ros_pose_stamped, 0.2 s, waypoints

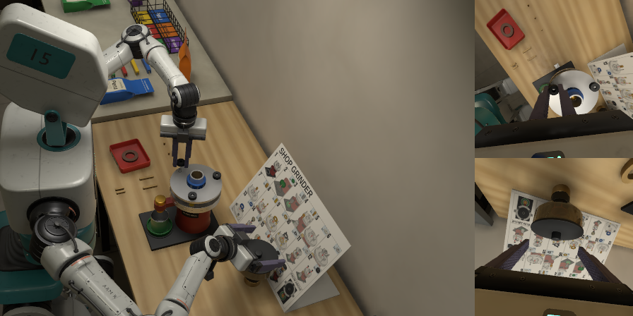R 603 -155 157, 78 33 -53, -39 92 0, 128. L 397 130 231, -1 1 -100, 98 -20 -1, 23. Base. Camera 171 -1042 1434, 23 68 -70, 97 -21 12
right_pose: {position: {x: 0.6027, y: -0.1550, z: 0.1573}, orientation: {x: -0.176, y: 0.857, z: 0.098, w: 0.475}}
right_gripper: {position: 0.1276}
left_pose: {position: {x: 0.3973, y: 0.1303, z: 0.2312}, orientation: {x: -0.774, y: -0.633, z: 0.001, w: 0.005}}
left_gripper: {position: 0.0226}
base: {forward: 0.0000, left: 0.0000, turn_left: 0.000}

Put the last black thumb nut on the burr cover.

right_pose: {position: {x: 0.6026, y: -0.1545, z: 0.1568}, orientation: {x: -0.176, y: 0.857, z: 0.098, w: 0.475}}
left_pose: {position: {x: 0.3972, y: 0.1304, z: 0.2252}, orientation: {x: -0.765, y: -0.644, z: 0.000, w: 0.000}}
left_gripper: {position: 0.0000}
base: {forward: -0.0001, left: 0.0000, turn_left: 0.000}
